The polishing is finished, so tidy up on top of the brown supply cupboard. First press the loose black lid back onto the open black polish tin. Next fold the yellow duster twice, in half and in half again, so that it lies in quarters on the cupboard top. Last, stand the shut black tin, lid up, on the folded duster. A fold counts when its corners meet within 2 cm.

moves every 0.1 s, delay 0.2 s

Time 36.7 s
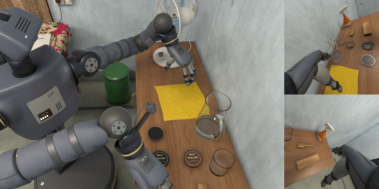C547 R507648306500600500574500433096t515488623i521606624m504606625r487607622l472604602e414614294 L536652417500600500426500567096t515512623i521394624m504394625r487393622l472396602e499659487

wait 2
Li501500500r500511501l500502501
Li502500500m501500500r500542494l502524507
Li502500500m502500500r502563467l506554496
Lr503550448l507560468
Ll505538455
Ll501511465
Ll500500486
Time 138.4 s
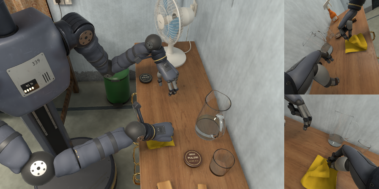C547 R526701379505592538599489513000t513539626i526548625m507554628r489543556l478542551e429647318 L528681427506600504439501579060t515491624i524416625m506416625r490460566l479461560e455683465

R502502500
hold
hold
hold
R502505499502500500500
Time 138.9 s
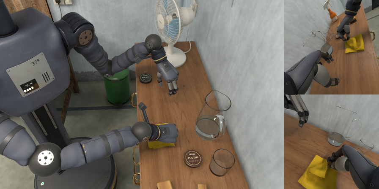C547 R527702379505593537599490513000t513539626i526548625m507554628r489543556l478542551e431646321 L528681427506600504439501579060t515491624i524416625m506416625r490460566l479461560e455682465

R503509498503500499500
R504510498503499498500
R504509498503499498500
R502506499
R500502499
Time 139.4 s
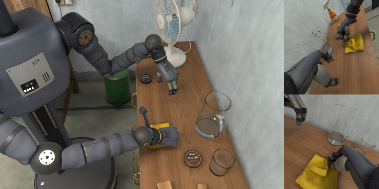C547 R529706379506591542598487514000t513539626i526548625m507554628r489543556l478542551e430649324 L528681427506600504439501579060t515491624i524416625m506416625r490460566l479461560e455682465

R499500500500500499500
hold
hold
R502500500501500498500
R504501500503500495500t503512496i498499499m499494495r500499502l500499501
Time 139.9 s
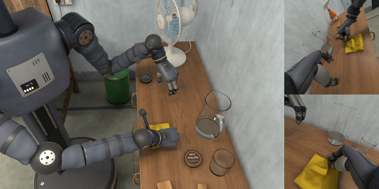C547 R529707379507590542598486513000t513539626i526548625m507554628r489543556l478542551e430649324 L528681427506600504439501579060t515491624i524416625m506416625r490460566l479461560e455682465

R502500500505500488500t502498498i499509501m499505497r500498506l500499503e492508493
R499499501506501482500t502489498i499516500m499512497r501497507l501497506e490507485
R499499503506501482500t502486499i499516500m499512499r500499507l501498507e497495486
R499499505506501484500e506484491
R500499504505501485500t500495500i499504500m500503500r500500502e503494497
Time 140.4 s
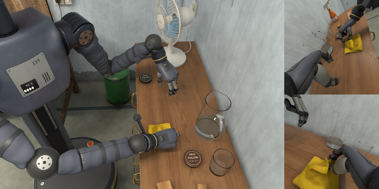C547 R530706380527582550592463511017t515532624i524563625m506564625r490540563l478539557e427651320 L528681427506600504439501579060t515491624i524416625m506416625r490460566l479461560e455683465

R498499509505500485500t500499500r500500502e496510505
R499500512505502484500i500499500r500500501e494517512
R500499516504502485500e497515518
R502500518502501492500e500510518
R502499519501500498500
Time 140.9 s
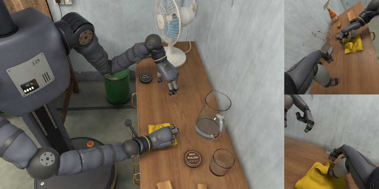C547 R531705385551566555578437504025t515527624i524566625m506567625r490540566l478539559e427654323 L528681427506600504439501579060t515491624i524416625m506416625r490460566l479461560e455682465

R502499517
R501499512
R500499506
hold
hold
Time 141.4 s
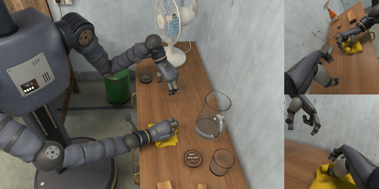C547 R532705393552565556577436504025t515527624i524566625m506567625r490540566l478539559e427656329 L528681427506600504439501579060t515491624i524416625m506416625r490460566l479461560e455682465

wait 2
R497496501499500499500
R495491502499499498500e490511494
R495488504499499498500e484519498
R497488504498499498500e484519503
R498487505499499498500e492512504
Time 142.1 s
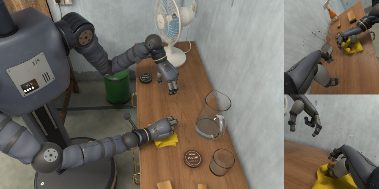C547 R530702394552565555575434505025t515527624i524566625m506567625r490540566l478539559e423661328 L528681427506600504439501579060t515491624i524416625m506416625r490460566l479461560e455683465

R500489506500498499500e497504502
R501493505e500500501
Re500499500
R500499500
hold
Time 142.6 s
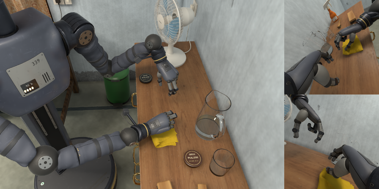C547 R530697396552565556574433508025t515527624i524566625m506567625r490540566l478539559e421663329 L528681427506600504439501579060t515491624i524416625m506416625r490460566l479461560e455683465

hold
R498492496500501501500 Lt500492500i500507500m500507500
R495484489500502502500 Lt500487500i500512500m500512500
R488481477499502505500e475519492 Lt500488500i500512500m500512500
R483482465498503507500e474514481 L499500499t500499500i500501500m500501500
R481484458497504509500e478505469 L500501495501501500500t500495499i499502499m500502499r500500499l500500499
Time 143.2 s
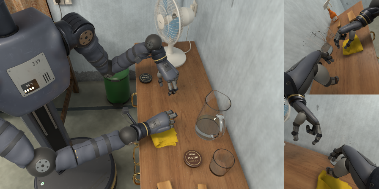C547 R528692391551567554577436507025t515527624i524566625m506567625r490540566l478539559e414669327 L528681427506600504439501579039t515480624i524427625m506426625r490460566l479461560e455682465

R480487457497504511500e484494461 L501503491501503500500t500497500i500503500m500504500r500500499l501500500
R480490457496504513500e486489462 L503505485501505500500m500505500r501500500
R479494458494504514500e489483462 L504506480501507500500t500501500i500499500m500499500r500500501
R479496458493504515500e493476460 L504507475502508500500t500495500i500501500m500501500r500500499l500500499
R479497458492505517500 L504508472502509500500t500499500r499500500l499500500
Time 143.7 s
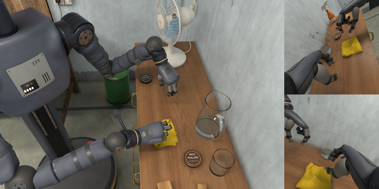C547 R516686367539581545589455504025t515527624i524566625m506567625r490540566l478539559e405667308 L529683421506600505445499584032t515477624i524429625m506430625r491460566l479461560e458682463

R480499458492505517500 L504508474501509501500t500497500
R481499461492504516500 L504507479501508500500t500501500r500500501l500500501
R485499470494503513500 L503505485501506500500l501500500
R490499481496502509500 L501503490500504500500
R495499491497501505500
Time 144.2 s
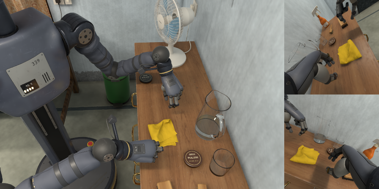C547 R505686346517594530598482500025t515527624i524566625m506567625r490540566l478539559e402655293 L531687408507600507458496591029t515475624i524430625m506431625r490460566l478461560e465682460

L500500499
R500500500
hold
R501501501
R504503508500498502500
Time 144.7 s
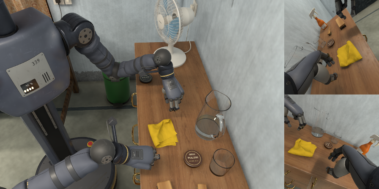C547 R503686343513595527599487499025t515527624i524566625m506567625r490540566l478539559e402653292 L532687407507600507460497591030t515475624i524430625m506431625r490460566l479461560e465682459

R509506518499497505500
R515510528498495508500
R519514537498493511500
R521515542498492512500
R520516542497493511500e542482538
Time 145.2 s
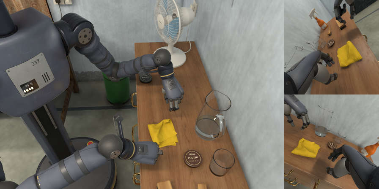C547 R508689352502596526600496506025t515527624i524566625m506567625r490540566l478539559e415650300 L531687407507600507460497591030t515475624i524430625m506431625r490460566l479461560e465682459

R516518535497494509500e535479533
R511520525498496506500e525482526
R504521514500498503500e513490515
R498520505
R494515500
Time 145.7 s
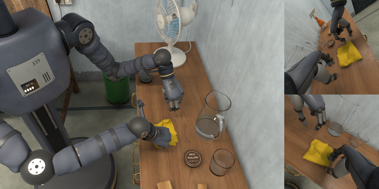C547 R516701371482596522597514517025t515527624i524566625m506567625r490540566l478539559e431641316 L532687407507600507460497591030t515475624i524430625m506431625r490460566l479461560e465682459

R492511498
R492507498
R491506499
R491505498
R491503498
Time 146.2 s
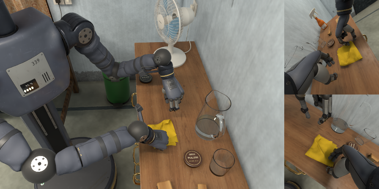C547 R512707371483596522598514517025t515527624i524566625m506567625r490540566l478539559e429644314 L532687407507600507460497591030t515475624i524430625m506431625r490460566l479461560e465682459

R494501499
hold
R500500500
hold
R500498500
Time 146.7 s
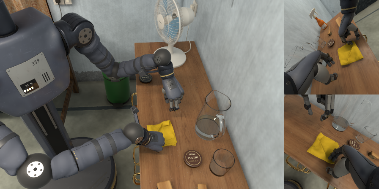C547 R509708370483596522598514517025t515527624i524566625m506567625r490540566l478539559e427645312 L532687407507600507460497591030t515475624i524430625m506431625r490460566l479461560e465682459

R499488500
R497477497 L500501498501500500500
R493471485500502497500 L499505490503499502500
R489470470501504495500 L498510480504499504500
R486474457502505493500 L496516469506499505500
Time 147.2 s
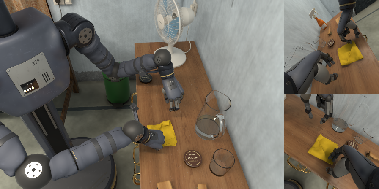C547 R509701369483596522598513517025t515527624i524566625m506567625r490540566l478539559e426641307 L532688407506599508459495591030t515475624i524430625m506431625r490460566l479461560e466682458

R485478450502505491500 L496520463507498506500
R484481449502505491500 L496522464507498506500
R485482453502505492500 L497522470506498505500
R489486463501505493500 L498522482504499503500
R492490475500503495500 L499521492
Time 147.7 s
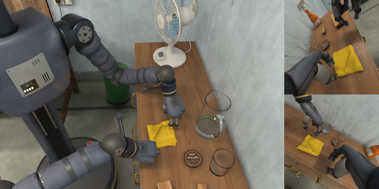C547 R501688345501597526600498507025t515527624i524566625m506567625r490540566l478539559e407638286 L529698390495598520458480589030t515475624i524430625m506431625r490460566l479461560e471683446

R496495488500501498500 L500519496
L501515496499501500500
L502509494500503500500
L503503491500504500500
L503499489500505500500
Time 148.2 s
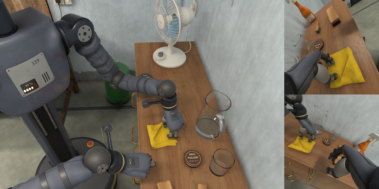C547 R499684335508596526600491503025t515527624i524566625m506567625r490540566l478539559e401637282 L529708385493597522459477588030t515475624i524430625m506431625r490460566l479461560e470683444

L503499489500505500500
L503500491500505500500
L503500492500504500500
L502500494
L500500498499501500500
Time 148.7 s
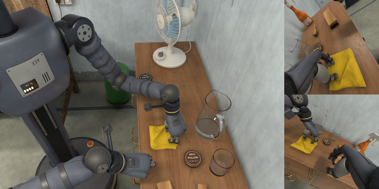C547 R499684335507596526600492503025t515527624i524566625m506567625r490540566l478539559e401637282 L531708380495597523467477592029t515475624i524431625m506431625r490460566l479461560e474682441

hold
L500500500500500500500
R501501501501501500500
R504504507504502501500
R509509515507503501500
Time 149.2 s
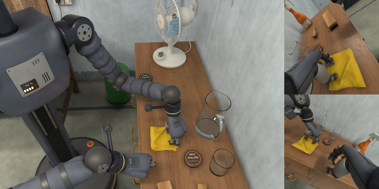C547 R499685336507596527600492503025t515527624i524566625m506567625r490540566l478539559e401637282 L531708379495597523469477592029t515475624i524431625m506431625r490460566l479461560e474682441

R515515526512506502500e512523519
R519521533516508503500e515528525
R522523537517509503500
R522523537517509503500
R519524535516509502500 Li500499501
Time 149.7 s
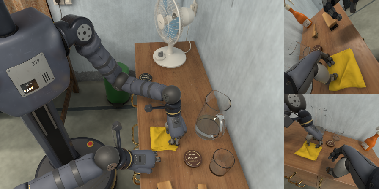C547 R508693351507588548599497490025t515527624i524566625m506567625r490540566l478539559e408648293 L531708379495597523469477592029t515475624i524431625m506431625r490460566l479461560e474682440

R516524530513508502500
R511522521508505501500
R506519512504502500500
R502517506 L500500500
R501514503
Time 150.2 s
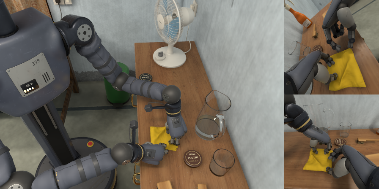C547 R515705365510576564598504479025t515527624i524566625m506567625r490540566l478539559e413658306 L531708379495597522469477592029t515475624i524431626m506431625r490460566l479461560e474682440

R500508502 L500500497499501500500
L501500493497502500500i500499500
L502501491497502499500
Rm500500501 L502501491497502499500
L501501492497502500500
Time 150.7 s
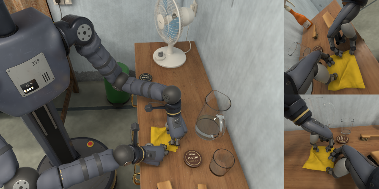C547 R516708366511576564598504479024t515527624i524566625m506566624r490540566l478539559e414659308 L532708377496598520470480593029t515475624i524431626m506431625r490460566l479461560e474682439

L501501493497502500500
Rm500501501 L500501495
L500500498i500499499
hold
Rm500502502
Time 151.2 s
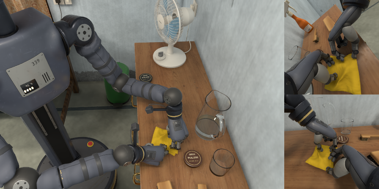C547 R516708366511576564598503479024t515527624i524566625m506566625r490540566l478539559e414659308 L532708373497599516473484595029t515475624i524431626m506431625r490460566l479461560e474683438

hold
R499497499 L500496500i500500501
R498488496 L500487500
R495479491497499500500 L500477505499500499500
R489475482491498500500m500500499 L500471517498498498500
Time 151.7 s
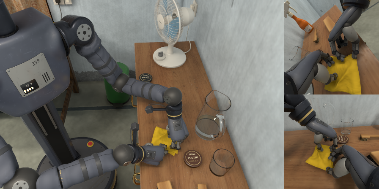C547 R515705365511577563598504479025t515527624i524566625m506567627r490540566l478539559e413658307 L532704373498599516473484595030t515475624i524430626m506431625r490460566l479461560e475682438

R483476476486497501500m500499499 L499470531497496498500
R481479474484496502500m500499499 L499473541495495497500
R482483476484496502500 L499478541495495497500
R486488481488497501500 L499484533497496497500
R491493488492498501500 L500490521498497498500
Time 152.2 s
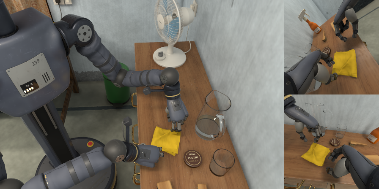C547 R506694352506591542599500484025t515527624i524566625m506566626r490540566l478539559e410649294 L532690391502600508465493593030t515475624i524430626m506431625r490460566l479461560e473682449

R496497494 L500495509
hold
hold
hold
R500499500 L498507493499501500500t500507500i500494500m500493500
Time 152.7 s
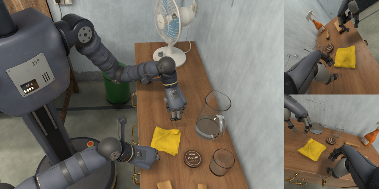C547 R505693349505593537599500485025t515527624i524566625m506566626r490540566l478539559e409646292 L532688395503600507463495593030t515475624i524430626m506431625r490460566l479461560e471682453

L497514485497503501500t500509500i500491500m500490500
L496520478495505501500m500492500
L495524474494505501500
L495526475495505501500
L496525479496505500500
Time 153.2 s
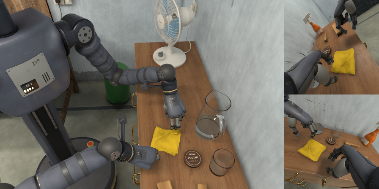C547 R505693349505593537599500485025t515527624i524566625m506566626r490540566l478539559e409646292 L530698384502600500470501595047t515484624i524422626m506422625r490460566l479461560e467684449

L497522488497503500500
L498518496
L500514499
L500512500
L500507500
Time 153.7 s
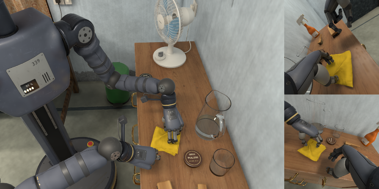C547 R505693349505593537599500485025t515527624i524566625m506566626r490540566l478539559e409646292 L530708380501600496473504596048t515484624i524422626m506422625r490460566l479461560e463686447

hold
hold
hold
L500501498500502500500t500507500i500494500m500494500
L500501495500503500500t500515500i500489500m500489500
L500501494500503500500t500516500
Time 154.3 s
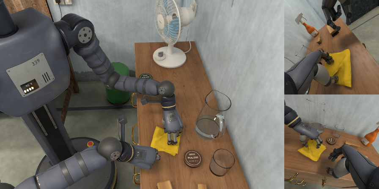C547 R505693349505593537599500485025t515527624i524566625m506566626r490540566l478539559e409646292 L530709380501600496474504596048t515485624i524421626m506422625r490460566l479461560e463686446

L500501495501504500500t500513499
L500501497t501509499
L500501498500502500500m500498500
L500500498t500502500i500499500
Lt500495501i500501500m500502500
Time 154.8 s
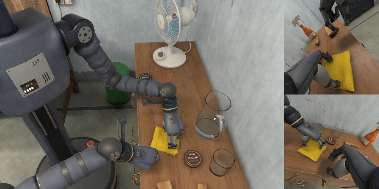C547 R505693349505593537599500485025t515527624i524566625m506566626r490540566l478539559e409646292 L530709377501600497479503598075t515502624i524411626m506412625r490460566l479461560e465685445

Lt500488501i500503500m500504500r500500498l500500498
Lt500484501i500505500m500506500r500500497
Lt500487500i500505500m500506500r500500497l501500497
Lt500493500i500505500r500500497
Lt500496500i500505500m500505500r500500497l501500498
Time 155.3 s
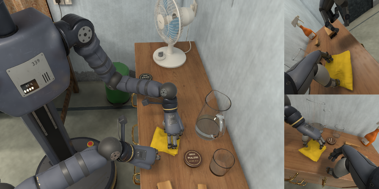C547 R504693349505593537599500485025t515527624i524566625m506566626r490540566l478539559e409646292 L530709377501600497480503598061t515491625i523414626m506416625r490460564l479461558e466685445

Lt500497500i500505500m500505500r500500497l500500498
Lr500500497l500500498
Li500504500m500503500r500499498l500499498
Lm500502500l500499499
L500499500i500503500m500502500r500499501l500500501
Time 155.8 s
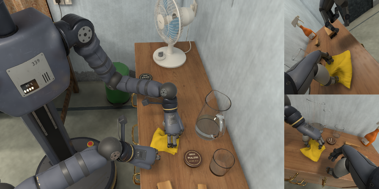C547 R505693349505593537599500485025t515527624i524566625m506566626r490540566l478539559e409646292 L530709377501600497480503598048t515485625i524421626m506424625r490459559l479460554e466685445

L500493500r500499502l500500502
L500485501i500502500r500500503
R500500500 L499479503500499501500t500503500i500496500m500494501r500501505l500501504
L498476508500497501500t500511500i500488500m500486501r500501505l500501504
L496475521501493500500m500487500r499500502
L494476532502489500500r499500501
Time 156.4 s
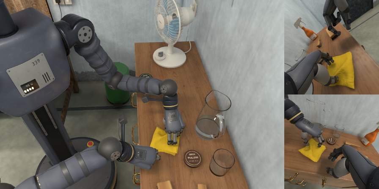C547 R505693349505593537599500485025t515527624i524566625m506566626r490540566l478539559e409646292 L529702378501600497479503598050t515486625i524421626m506421626r491460564l479461557e468684446

L493477535502487501500r500500501
L494480533502488501500
L496485525501491501500
L498490515501495501500
L499496507501498500500
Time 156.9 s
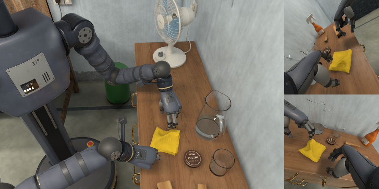C547 R505693349505593537599500485025t515527624i524566625m506566626r490540566l478539559e409646292 L526689395500600500458500591070t515496625i524411626m506410625r490460566l478461559e463684454

hold
hold
Ri500501500m500501500 L499500501t500502500i500498500m500499500
R499499499499499500500t500492500i500509500m500509500 L497500510500498500500t500510500i500490500m500490500
R499497497499498499500t500483500i500517500m500517500 L494501522500496500500t500511500i500489500m500489500
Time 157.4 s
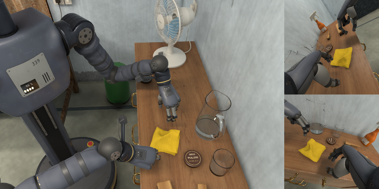C547 R505693349505593537599500485025t515527624i524566625m506567626r490540566l478539559e409646292 L526688397500600500457500590071t515496625i524411626m506410625r490460566l478461559e463684455

R498495495499498499500t500476500i500523500m500523500e496500497 L490502536500494500500
R497494494498498499500t500474500i500523500m500525500 L487503546500492500500
R496494493498498499500i500517500 L487503551500491500500
R496492491498497498500m500509499 L487503552500491500500
R495491489497496498500 L486503551500491500500
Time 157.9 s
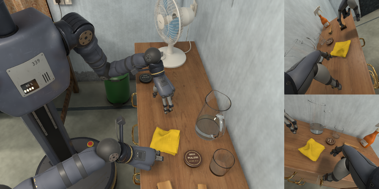C547 R503691346505594535599498489087t515495625i524597626m506598626r490540566l478539559e407645290 L520689418501600500446500584093t515507625i524400626m506400625r490460566l478461559e449684464

R495490488497495498500 L486504551500491500500
R495490488497495498500 L487503551500491500500
R495490488497496498500 L487503551500491501500
R495491489497496498500 L486504552501491501500
R496492491497497499500 L486504552501491500500
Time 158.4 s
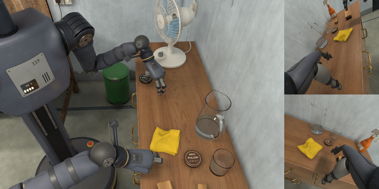C547 R501686340507595530600494497092t515493625i524600626m506600625r490540566l478539559e404640285 L513691446501600499432501573092t515507625i524400626m506400625r490460566l478461559e430681471

R496493493498497499500 L487503551500492500500
R497495494499498499500 L488503548500492500500
R499496495499499499500 L490503538501493500500
R499497497499499499500 L493502525501495500500
L497501513
